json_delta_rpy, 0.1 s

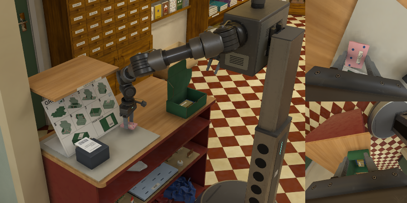R 390 -244 162, 13 41 -90, -99 1 -13, 46. L 529 390 49, 0 0 -100, -24 97 0, 53. Base. Camera -655 1751 1213, 52 -69 -50, -80 -60 0

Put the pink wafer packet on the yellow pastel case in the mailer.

{"left": {"position": {"x": -9.2, "y": -11.5, "z": 9.5}, "rotation": {"roll": 0.0, "pitch": 0.0, "yaw": -5.1}, "grip": 0.47}}
